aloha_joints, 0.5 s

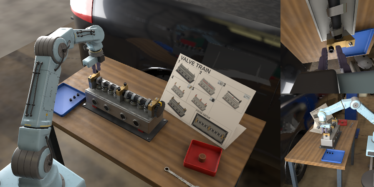R joints -26 42 -12 73 -14 78 83, 635 202 194, 1 -1 -100, -100 3 -1, 21. Torso joints 493. Base. Camera -224 -666 1030, 63 44 -64, 57 -82 0
[-0.456, 0.729, -0.211, 1.274, -0.237, 1.353, 1.456, 0.29, 0.493, 0.000, 0.000, 0.000]

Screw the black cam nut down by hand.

[-0.327, 0.719, 0.054, 1.279, -0.427, 1.348, 0.498, 0.29, 0.493, 0.000, 0.000, 0.000]
